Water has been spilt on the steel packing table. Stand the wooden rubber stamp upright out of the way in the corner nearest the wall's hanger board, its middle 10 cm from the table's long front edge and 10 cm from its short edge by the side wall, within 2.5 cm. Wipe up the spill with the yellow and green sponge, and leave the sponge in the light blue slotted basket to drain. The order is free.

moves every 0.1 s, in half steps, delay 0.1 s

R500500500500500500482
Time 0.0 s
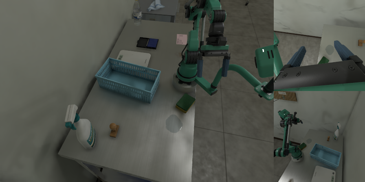C553 R556604347499578437400493494076

R490506499500504500500
R477514498500510500500
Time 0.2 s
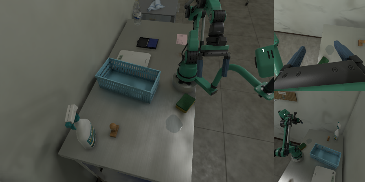C553 R556605347498578437400493495067

R454528493500520500500
R426542491500530500500
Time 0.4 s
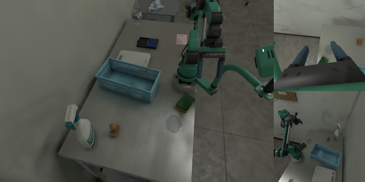C553 R553606347496578438400494499058

R407554490499536498500
R402556490501536497500
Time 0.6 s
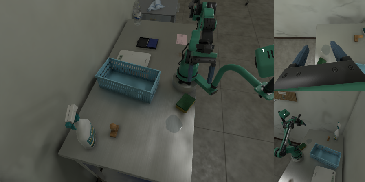C553 R542613345487578439401494514058

R399560489502536499500
R399560489500532500500
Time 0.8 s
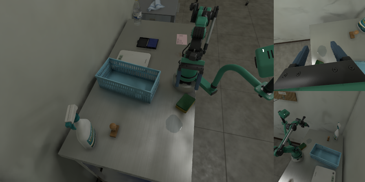C553 R532619344480578441404495527058

R398560490499528498500
R398560490499526498500
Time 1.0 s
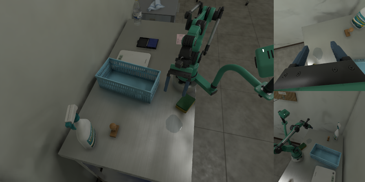C553 R521626343474578443407496537058

R401560488500522500500
R401558488498518501500
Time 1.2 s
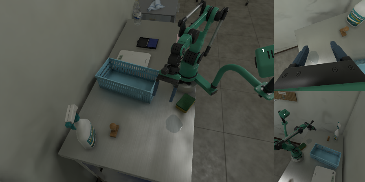C553 R510632342470578445410496544058

R399560489497516499500
R403558487497512499500
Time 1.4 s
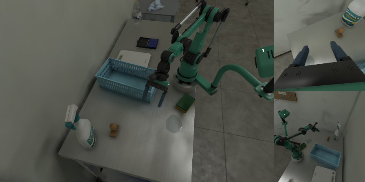C553 R500638341467578446413497549058

R403558487497510499500
R400560487497508499500
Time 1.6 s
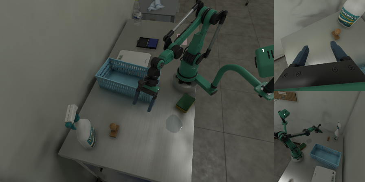C553 R492643340466577447414498552058

R403560487496506500500
R405558488496504500500
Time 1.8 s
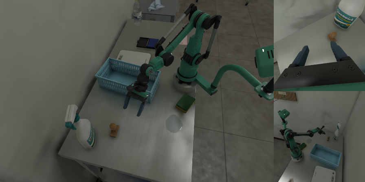C553 R479651338464576446416499554058

R415552489497502502500
R428544490497500502500
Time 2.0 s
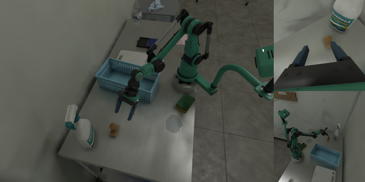C553 R470656337464575445417500555058

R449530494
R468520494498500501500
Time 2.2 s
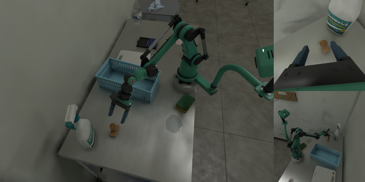C553 R465659336464575445416500555058

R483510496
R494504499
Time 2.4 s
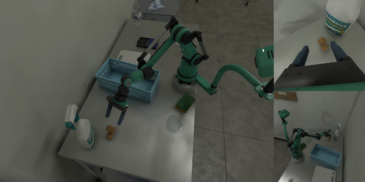C553 R462661336463574444416500555058

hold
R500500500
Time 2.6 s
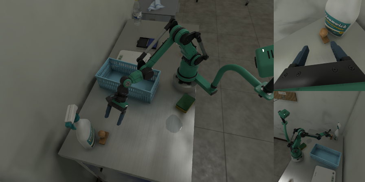C553 R462661336463574444416500555058

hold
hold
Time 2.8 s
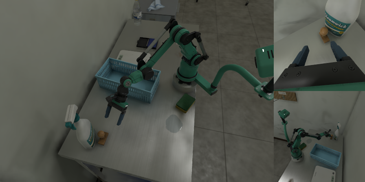C553 R462661336463574444416500555058

R502492499505494504500
R503482501511488510500
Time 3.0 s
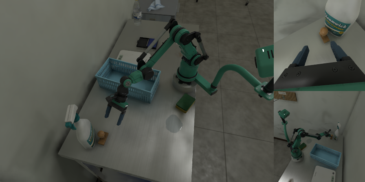C553 R462661336463575445416498554058

R503472498523474519500
R503464498536462527500
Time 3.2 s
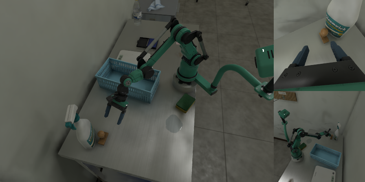C553 R462658336463576447412489546058

R500466496544454534500
R497474492545450535500
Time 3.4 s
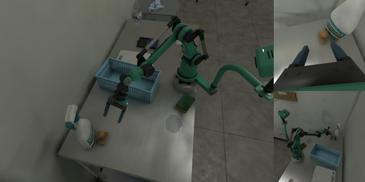C553 R462654335462580454408472528058

R495486491547448534500
R492492491550446535500
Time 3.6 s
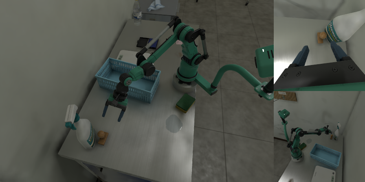C553 R462652334460582460409458504058

R489498490549448533500
R487504487551446532500
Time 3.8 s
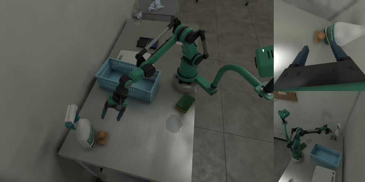C553 R461652333456584467417449478058

R485510488551446529500
R484512486551446529500
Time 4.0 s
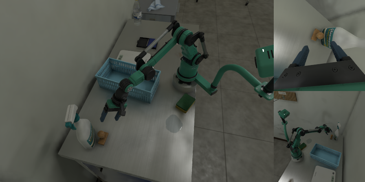C553 R459653332453585474429447453058

R483514487552448527500
R483518487552450527500
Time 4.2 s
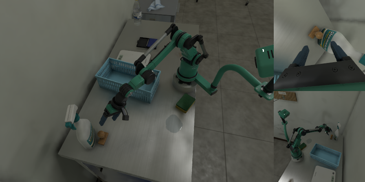C553 R458654331449584481446451431058

R482522486554450526500
R481524484555450525500
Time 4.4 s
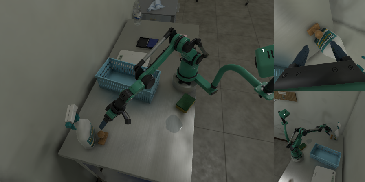C553 R456657329444582487464462415058

R480524487554454523500
R482524486550460521500
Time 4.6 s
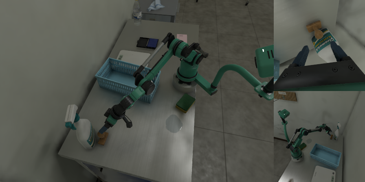C553 R453659328439579493483478404058

R479534489540468515500
R479546492528478511500
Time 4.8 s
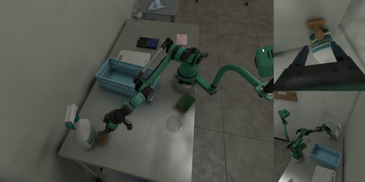C553 R451663326435576497496493400058

R476554496515488505500
R477556498506496501460
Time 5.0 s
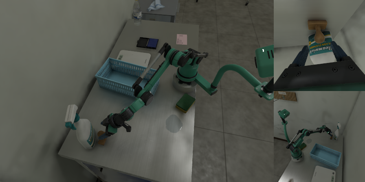C553 R449668326433574499501500400058

R481546500500500500460
R490530499500500500460
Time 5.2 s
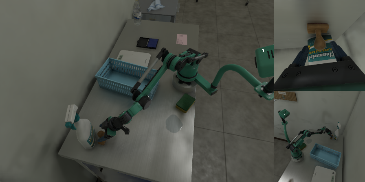C553 R447673326433574499501500400058

R496516500
hold
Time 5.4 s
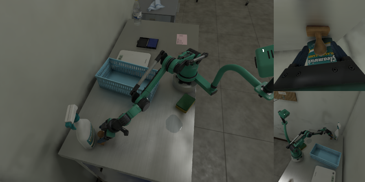C553 R446675326433574499501500400041

R500500500500500500460
hold
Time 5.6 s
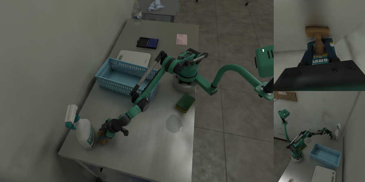C553 R446676326433574499501500400029

hold
hold
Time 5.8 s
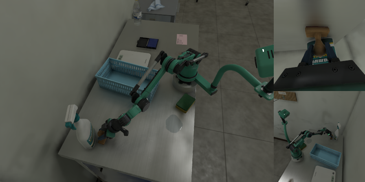C553 R446675326433574499501500400029

R504484500
R513468499
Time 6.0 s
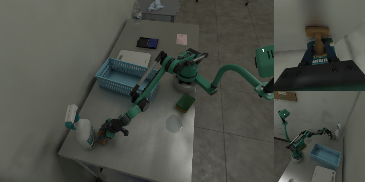C553 R446674326433574499501500400029

R537452491499492498500
R562448483501482497500
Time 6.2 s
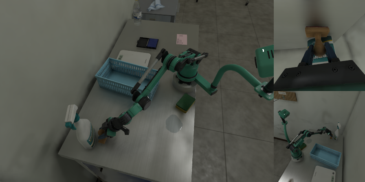C553 R448671326433574499502500400029

R588464471501470497500
R600488464501460497500
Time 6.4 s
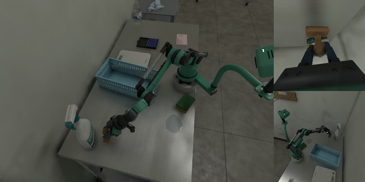C553 R458665322435575491513500401029

R609498459501456497500
R612500457501454497500
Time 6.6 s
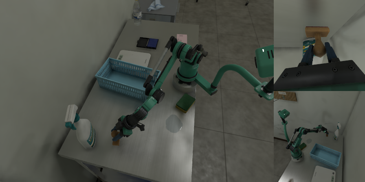C553 R470665318437576481529500404029

R613500458501454497500
R611502459500454500500
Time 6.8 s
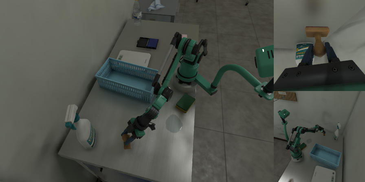C553 R482665314442576471545500411029

R611502459500454500500
R610500458500454500500
